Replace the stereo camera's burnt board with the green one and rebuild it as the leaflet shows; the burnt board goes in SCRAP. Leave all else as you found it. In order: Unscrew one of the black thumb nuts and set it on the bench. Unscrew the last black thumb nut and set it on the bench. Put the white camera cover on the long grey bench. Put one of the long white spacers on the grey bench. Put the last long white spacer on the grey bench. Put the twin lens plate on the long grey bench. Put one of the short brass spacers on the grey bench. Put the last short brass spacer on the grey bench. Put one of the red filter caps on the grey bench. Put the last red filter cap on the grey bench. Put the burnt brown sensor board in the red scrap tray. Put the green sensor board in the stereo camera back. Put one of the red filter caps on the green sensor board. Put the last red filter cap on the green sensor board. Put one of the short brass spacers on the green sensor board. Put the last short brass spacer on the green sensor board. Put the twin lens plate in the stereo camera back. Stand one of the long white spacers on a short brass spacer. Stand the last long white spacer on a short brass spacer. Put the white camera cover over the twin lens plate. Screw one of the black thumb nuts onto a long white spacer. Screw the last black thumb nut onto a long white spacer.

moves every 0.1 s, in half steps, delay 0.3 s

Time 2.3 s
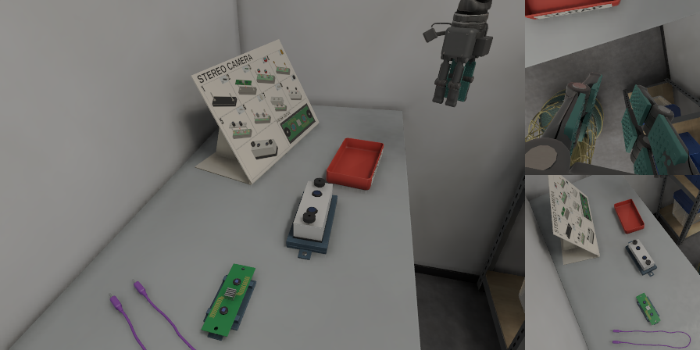C533 R600574442500600500587500550036e651445360

R406508457498574501500
R406508457499576503500e434534453
R404508458501576502500e461522482
R407508458500574500500e479514504
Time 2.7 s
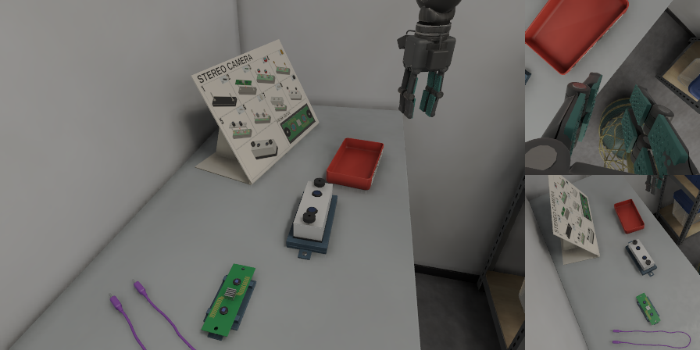C533 R578576432501600500600499493036e628454344

R407508458498574501500e482514509
R408506460499572503500e481514507
R441504473501546502500e487508506
R479500489500516500500
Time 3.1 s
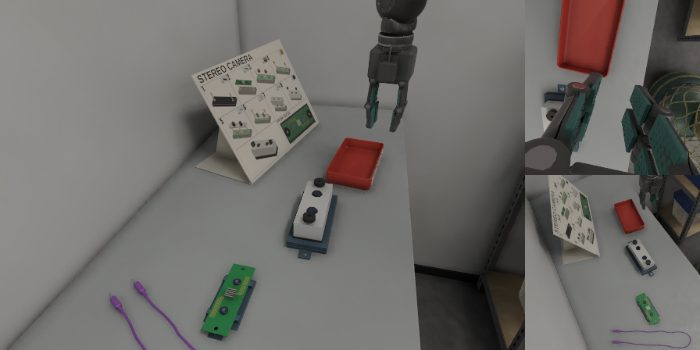C533 R557578422501600500580500440036e621458341

R500498500
R503498501499500503500
hold
R499498498500502500500
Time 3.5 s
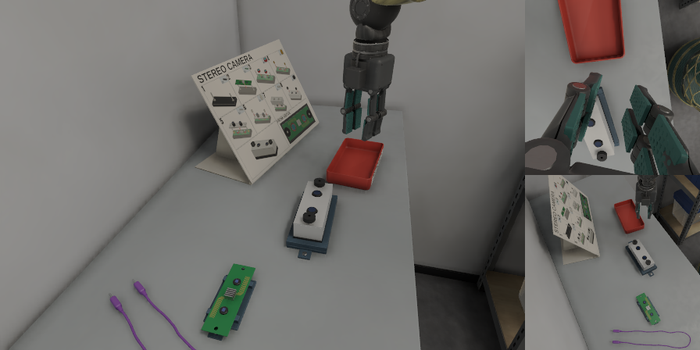C533 R549579419501600500566500425036e618460342

R493500497500508500500e503498510
R480502491500516500500e507496519
R464504482500534500500e501502521
R448506476500548500500e491508520
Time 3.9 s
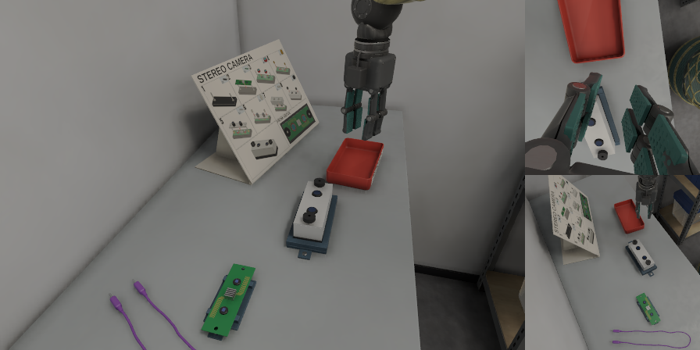C533 R548579418500600500564500423036e619459343

R442514474500552500500e483514518
R446522477500550500500e477518516
R461530482500538500500e481516519
R478530490499522503500
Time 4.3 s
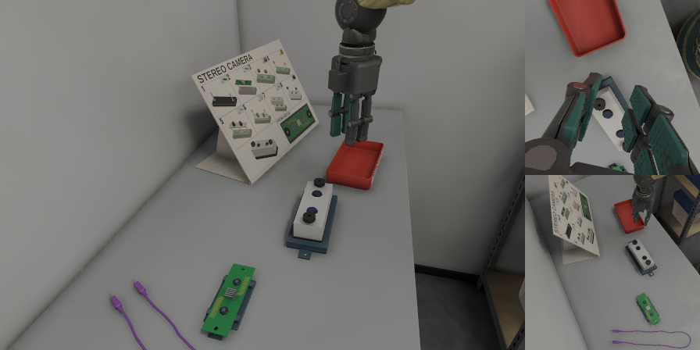C533 R538581413500600500536500407036e617461347

R492526495499510503500
R497514499
R499506498500500500500
hold
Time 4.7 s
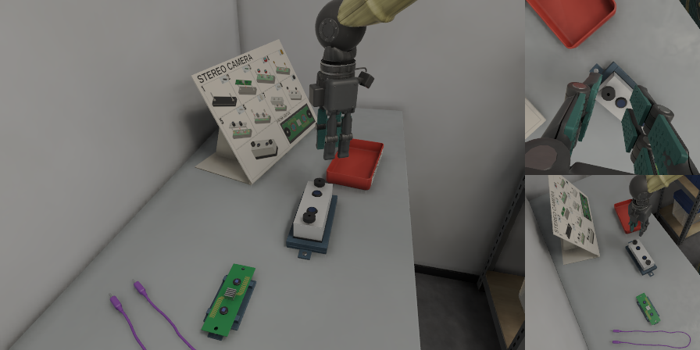C533 R532587411500600500517500401036e613464349

hold
hold
R497504499500510500500
R495508499500524500500
R488516496500544500500e482516490
